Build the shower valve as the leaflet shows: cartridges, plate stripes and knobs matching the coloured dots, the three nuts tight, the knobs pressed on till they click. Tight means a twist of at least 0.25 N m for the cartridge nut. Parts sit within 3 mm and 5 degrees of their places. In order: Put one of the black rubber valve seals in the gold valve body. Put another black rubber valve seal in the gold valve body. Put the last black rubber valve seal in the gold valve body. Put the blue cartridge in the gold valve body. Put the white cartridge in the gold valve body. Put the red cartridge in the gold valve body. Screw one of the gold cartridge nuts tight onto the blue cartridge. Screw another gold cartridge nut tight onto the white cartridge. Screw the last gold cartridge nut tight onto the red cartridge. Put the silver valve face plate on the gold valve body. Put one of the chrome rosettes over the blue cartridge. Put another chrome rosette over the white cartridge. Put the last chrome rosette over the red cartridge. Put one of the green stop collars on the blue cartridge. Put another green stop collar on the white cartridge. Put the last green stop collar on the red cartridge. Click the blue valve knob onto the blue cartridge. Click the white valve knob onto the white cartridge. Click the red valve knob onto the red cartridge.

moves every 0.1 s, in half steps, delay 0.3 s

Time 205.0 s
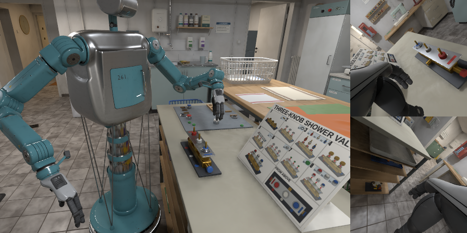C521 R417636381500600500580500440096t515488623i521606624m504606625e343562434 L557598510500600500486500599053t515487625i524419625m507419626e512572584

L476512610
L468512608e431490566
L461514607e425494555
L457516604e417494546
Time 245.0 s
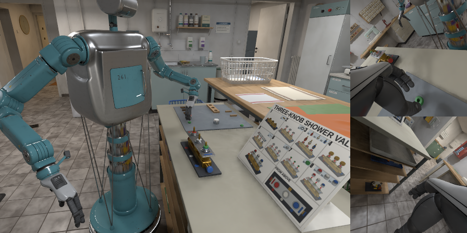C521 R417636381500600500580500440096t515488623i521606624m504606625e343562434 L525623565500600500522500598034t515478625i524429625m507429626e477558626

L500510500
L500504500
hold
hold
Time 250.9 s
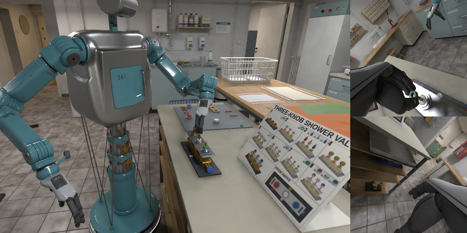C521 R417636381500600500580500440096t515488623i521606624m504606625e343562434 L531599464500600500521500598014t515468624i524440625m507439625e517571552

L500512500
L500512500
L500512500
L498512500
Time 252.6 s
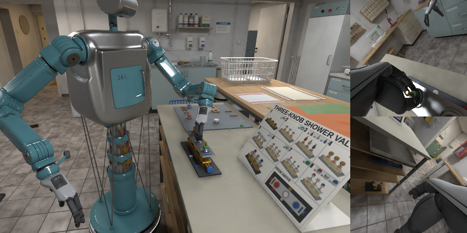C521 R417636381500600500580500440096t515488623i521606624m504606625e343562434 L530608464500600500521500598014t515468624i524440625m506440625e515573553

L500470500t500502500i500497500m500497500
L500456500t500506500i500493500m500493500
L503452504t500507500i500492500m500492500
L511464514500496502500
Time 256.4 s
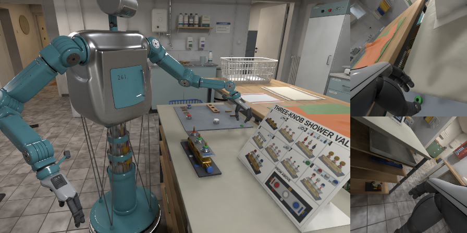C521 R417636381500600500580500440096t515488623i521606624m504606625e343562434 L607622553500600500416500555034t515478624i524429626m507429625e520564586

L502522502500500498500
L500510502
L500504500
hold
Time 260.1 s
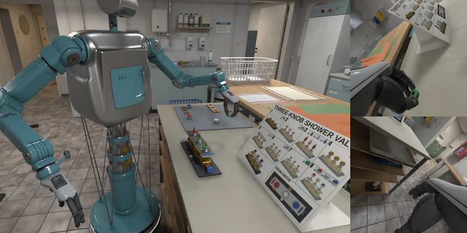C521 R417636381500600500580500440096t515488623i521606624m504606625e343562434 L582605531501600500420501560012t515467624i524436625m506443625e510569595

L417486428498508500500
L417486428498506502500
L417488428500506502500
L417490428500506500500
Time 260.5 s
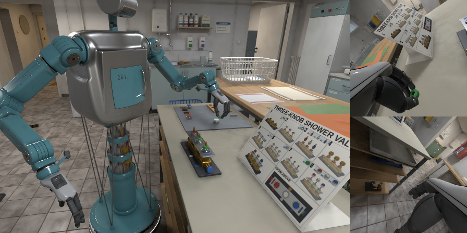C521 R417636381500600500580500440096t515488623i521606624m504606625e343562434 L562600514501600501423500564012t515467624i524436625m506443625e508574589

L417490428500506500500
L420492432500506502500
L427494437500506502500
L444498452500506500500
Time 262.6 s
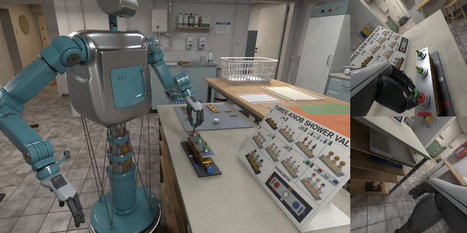C521 R417636381500600500580500440096t515488623i521606624m504606625e343562434 L526601484500600500429500571013t515467624i524436625m507443625e500584567

L500514500t501495499i500503499
L500512500i500502500m500501500
L500512500t501497499
L500512500t500501501m500501501
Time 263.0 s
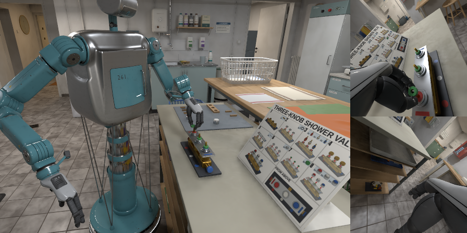C521 R417636381500600500580500440096t515488623i521606624m504606625e343562434 L526603485500600500429500571008t514464624i524437625m506446624e499584568

L500508500t500499501i500504500m500503501
hold
Lt500497500i500505500
Lt500496500i500501500m500501500
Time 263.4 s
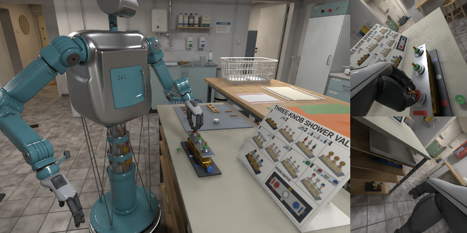C521 R417636381500600500580500440096t515488623i521606624m504606625e343562434 L526606484500600500429500571004t515461623i524438625m506446625e498584569

Lt500497500
Lt500502500m500499500
Lt500511501i500493501m500490501
L500498500t500521500i500486500m500481500
L500496500t500524500i500481500m500480500
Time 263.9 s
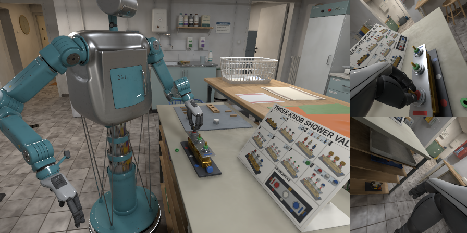C521 R417636381500600500580500440096t515488623i521606624m504606625e343562434 L526606485500600500429500571000t515460625i524441626m506449626e498584569

L500492500i500485499m500481499
L500482500
L502474500
L505470503
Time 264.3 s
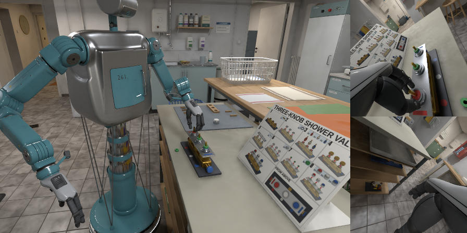C521 R417636381500600500580500440096t515488623i521606624m504606625e343562434 L526606485500600500429500571026t515474625i524431626m506435626e498584569

L510474512500502500500m500499500
L524486530500504500500
L540496549500506500500
L554500571500510500500
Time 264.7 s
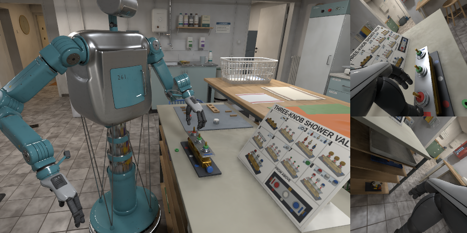C521 R417636381500600500580500440096t515488623i521606624m504606625e343562434 L526602485500600500429500571052t515487625i524420625m507420625e500584568

L561500584500512500500
L562502592500512500500
L559504597500512500500
L555504599500514500500
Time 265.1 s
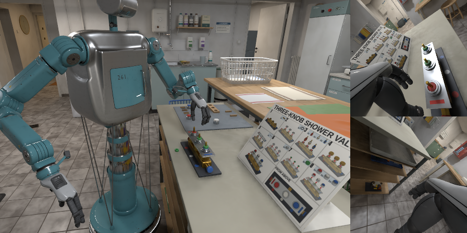C521 R417636381500600500580500440096t515488623i521606624m504606625e343562434 L534599495500600500433500574052t515487625i524420625m507420625e503580578

L552504600500514500500
L546504603500514500500
L540504604500514500500e484440576
L537504607500514500500e476444568
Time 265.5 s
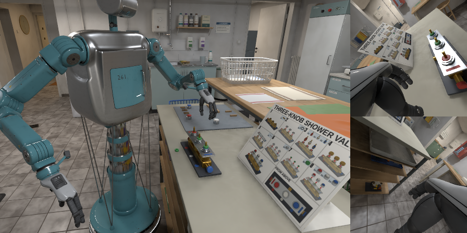C521 R417636381500600500580500440096t515488623i521606624m504606625e343562434 L546600515500600500440500580052t515487625i524419625m507420625e505571599

L531504608500514500500e472450558
L523506610502514500500e466462547
L517506611502514500500e460478536
L511508612502514500500
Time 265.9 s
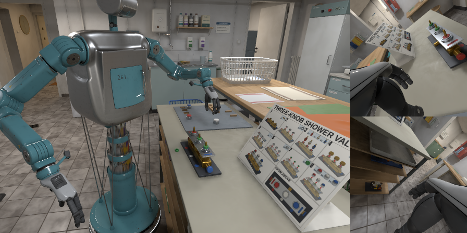C521 R417636381500600500580500440096t515488623i521606624m504606625e343562434 L555600537500600499449501586052t515487625i524419625m507420625e501558616

L503510611500514502500
L495510611500516502500
L489510612502516502500
L482510611502514500500
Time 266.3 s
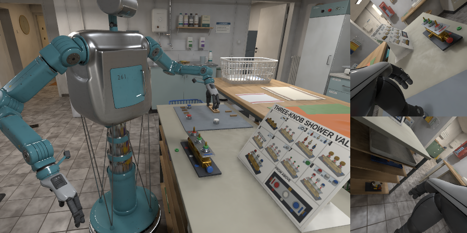C521 R417636381500600500580500440096t515488623i521606624m504606625e343562434 L559601558501600499457501590052t515487625i524419625m507420625e493552624

L474512609502514500500
L468514608502516502500
L463516607502516502500
L459516604500514502500
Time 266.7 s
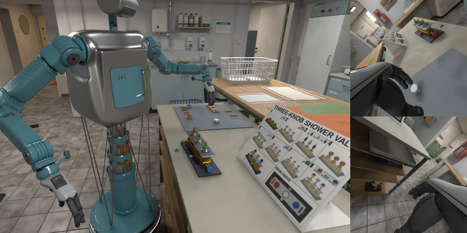C521 R417636381500600500580500440096t515488623i521606624m504606625e343562434 L557603584501600499469501595052t515487625i524419625m507420625e484552628

L452518601500514502500
L448520600502514502500
L445522596503514504500
L441524595503512504500
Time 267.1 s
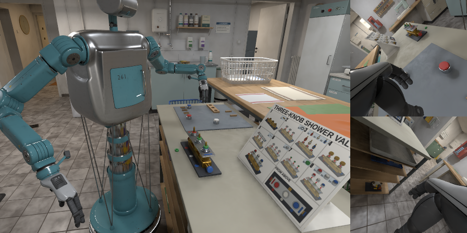C521 R417636381500600500580500440096t515488623i521606624m504606625e343562434 L550606607501600499479501598052t515487625i524419625m507420625e478552629

L441528588502512502500
L445534576500510502500
L456538555500508502500
L475536529
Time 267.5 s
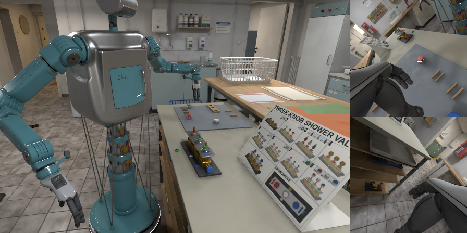C521 R417636381500600500580500440096t515488623i521606624m504606625e343562434 L539609628501600499488501599052t515487625i524419625m507420625e474550631

L490528510e508500500
L496514501502502502500
hold
hold
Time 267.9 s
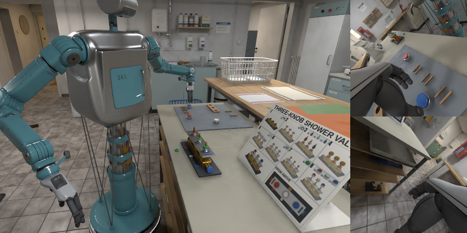C521 R417636381500600500580500440096t515488623i521606624m504606625e343562434 L530615639501600499493501600052t515487625i524419625m507420625e474550631

hold
L500500488t500495500i500505500m500504500
L497498472m500505500
L492498447500502500500t500495500i500505500m500505500
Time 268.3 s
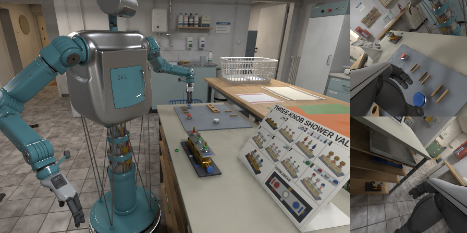C521 R417636381500600500580500440096t515488623i521606624m504606625e343562434 L529618640501600500494500600052t515487625i524419625m507420625e474550631

L487498423500504500500t500495500i500505500m500505500
L484498403500504500500t500496500i500504500m500504500
L482498394498504500500t500498499i500501500m500501500
L483498387498504500500t500493499i499503500m500503500
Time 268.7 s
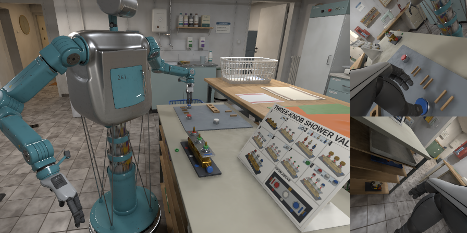C521 R417636381500600500580500440096t515488623i521606624m504606625e343562434 L529618634500600500495500600043t515483625i524424625m507424625e470551631

L483500387498506500500t500498500i500501500m500501500
L483500387498506500500t500495499i500503499m500503499
L483500387498504500500t500502500i500499500m500499500
L483500387498504500500i500499500
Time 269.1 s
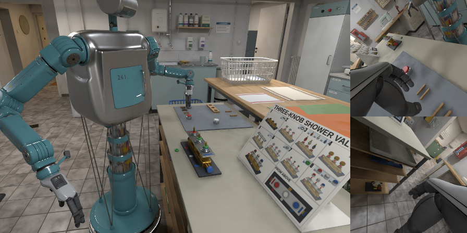C521 R417636381500600500580500440096t515488623i521606624m504606625e343562434 L525617612500600501498499600035t515478624i524428625m506428625e461555629

L483500389498506500500
L483502389
L483502389498504500500
L483500389498506500500
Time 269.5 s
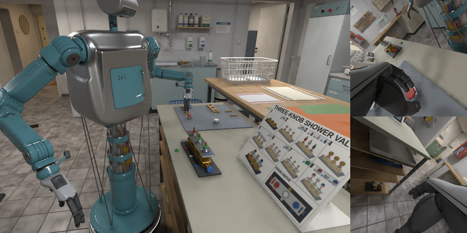C521 R417636381500600500580500440096t515488623i521606624m504606625e343562434 L522617591500600501501499600031t515476624i524429625m506429625e458558626

L483500389
L483502389500504500500
L483502389500506500500
L483502389498506500500
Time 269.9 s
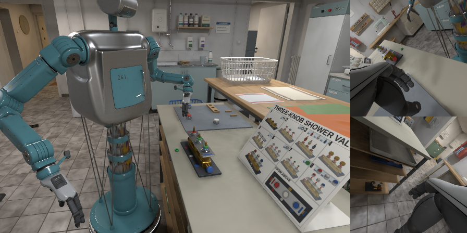C521 R417636381500600500580500440096t515488623i521606624m504606625e343562434 L518618565500600500505500600034t515477624i524429625m506428625e462564623

L483502387498504500500
L483502387498504500500e536552430
L483502389498506500500e529552419
L483502389
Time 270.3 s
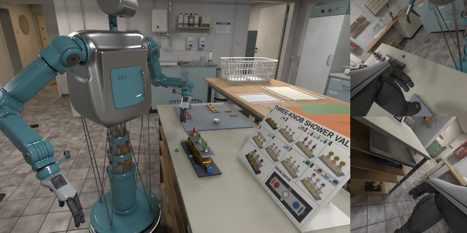C521 R417636381500600500580500440096t515488623i521606624m504606625e343562434 L515618541500600501509499600034t515477624i524429625m506428625e471572615

L483502389498504500500
L481504390498506500500
L481506390e516530401
L483506389500504498500e511524398
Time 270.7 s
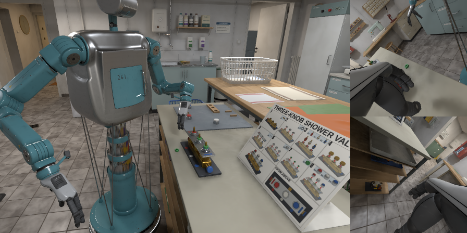C521 R417636381500600500580500440096t515488623i521606624m504606625e343562434 L511619517500600501512499599034t515477624i524429625m506428625e478582599

L484506393500506498500e510516404
L485508411
L489510433498502500500e513502449
L493512463498502500500e518496478
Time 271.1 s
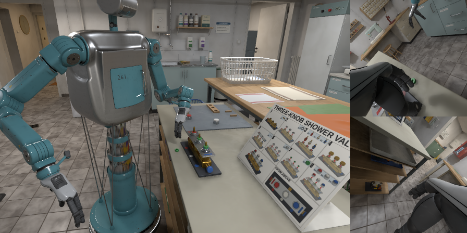C521 R418636381500600500580500440096t515488623i521606624m504606625e343562434 L508620497499600500515500599034t515477624i524429625m506428625e483589578

L497514486e514496499
L500510498e507498505
L500506500
hold
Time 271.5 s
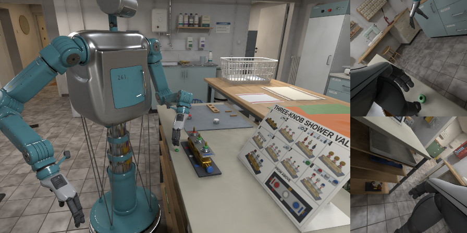C521 R417636381500600500580500440096t515488623i521606624m504606625e343562434 L505622479500600500518500598034t515477624i524429625m506428625e486589566

hold
L500506500
L500516500
L500530500
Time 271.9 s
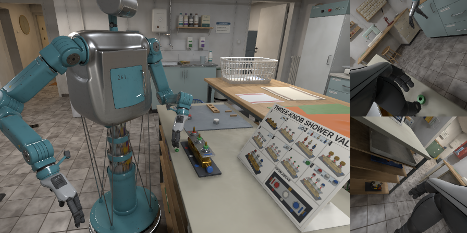C521 R417636381500600500580500440096t515488623i521606624m504606625e343562434 L505624479500600500518500598034t515477624i524429625m506428625e487589566

L500536500
L500532500
L500522500
hold
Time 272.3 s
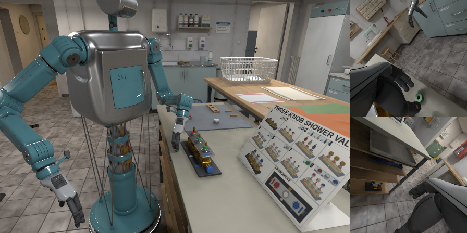C521 R417636381500600500580500440096t515488623i521606624m504606625e343562434 L505627479500600500518500598034t515477624i524429625m506428625e486589567

hold
L500502500
hold
Lt500498500i500502500m500502500
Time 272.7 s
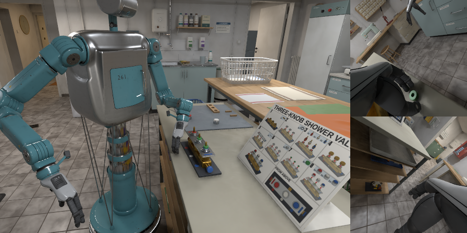C521 R417636381500600500580500440096t515488623i521606624m504606625e343562434 L505632479500600500518500598034t515477624i524429625m506428625e485589567

Lt500496500i500504500m500505500
hold
Lt500496500i500504500m500505500
Lt500496500i500504500m500505500
Lt500496500i500504500m500505500
L500500498t500495500i500504500m500505500
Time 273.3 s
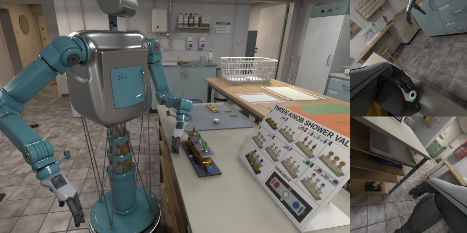C521 R417636381500600500580500440096t515488623i521606624m504606625e343562434 L505632479500600500518500598028t515476624i524432625m506433625e485589567

Lt500495500i500504500m500505500
Lt500495500i500504500m500505500
Lt500495500i500504500m500505500
Lt500499500i500504500m500505500
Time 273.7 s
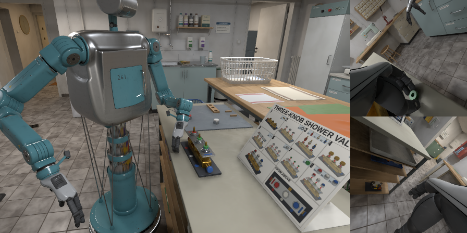C521 R417636381500600500580500440096t515488623i521606624m504606625e343562434 L505632478500600500519500598019t515472624i524437625m506439625e485589567

Lt500496499i500501500m500501499
Lt500491498i499501499m500502498
L500502502
Lt501491498i499503499m500504499
L500502500i500504499
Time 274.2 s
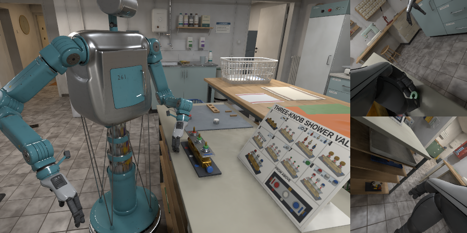C521 R417636381500600500580500440096t515488623i521606624m504606625e343562434 L505632478500600500518500598014t515471625i524441626m507443626e485589567

Lm499505498
hold
hold
hold
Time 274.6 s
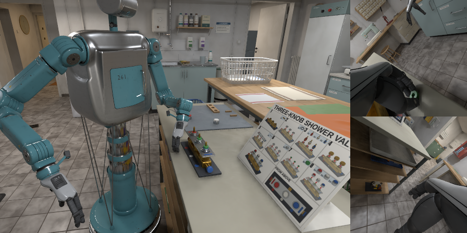C521 R417636381500600500580500440096t515488623i521606624m504606625e343562434 L505632479500600500518500598013t515469625i524440625m507443626e485589567

L500490500
L500474500
L500448500
L500426500
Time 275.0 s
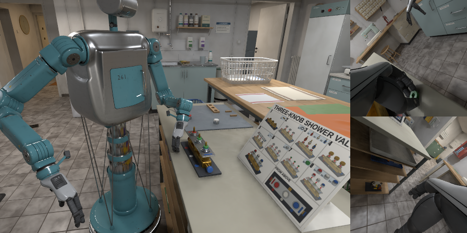C521 R417636381500600500580500440096t515488623i521606624m504606625e343562434 L505632478500600500518500598013t515469625i524440625m506443625e485589567

L500406500
L500396498
L500402498
L500418500e522492467
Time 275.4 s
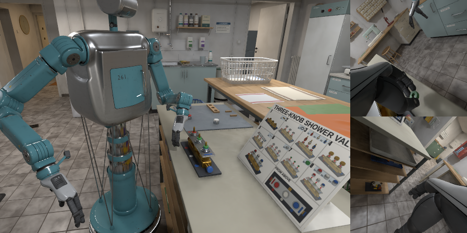C521 R417636381500600500580500440096t515488623i521606624m504606625e343562434 L505622479500600500518500598013t515469625i524440625m506443625e487589567

L502440502
L508462500
L527480505
L551490511
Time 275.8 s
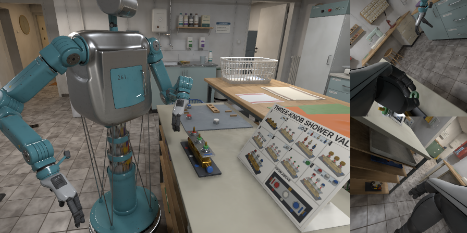C521 R417636381500600500580500440096t515488623i521606624m504606625e343562434 L505602479500600500518500598013t515469625i524440625m506443625e493587561

L572496517
L581500517
L570504515
L551508511
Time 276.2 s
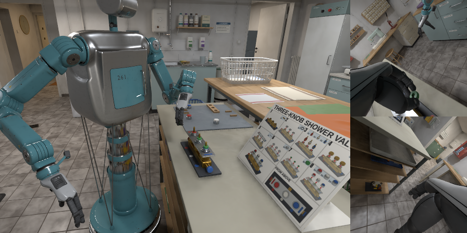C521 R417636381500600500580500440096t515488623i521606624m504606625e343562434 L511596480500600500518500598013t515469625i524440625m506443625e498585560

L528514507
L509516502
L500512500
hold
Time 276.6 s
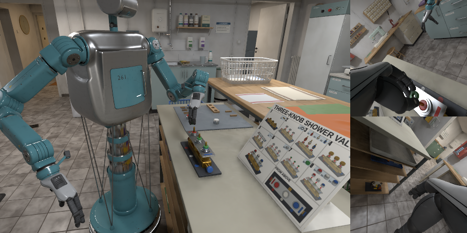C521 R417636381500600500580500440096t515488623i521606624m504606625e343562434 L525597483500600500518500598013t515469625i524440625m506443625e504582562

hold
hold
hold
hold
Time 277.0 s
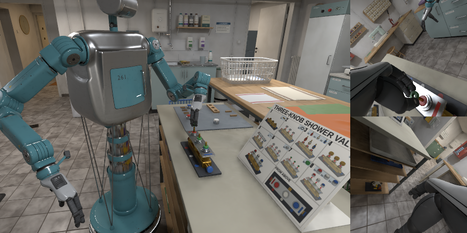C521 R417636381500600500580500440096t515488623i521606624m504606625e343562434 L526599483500600500518500598013t515469625i524440625m506443625e504582562

L502504500t499492498i499505499m500503499
L502508500
L500512500
L500512500
L500512500
L500512500
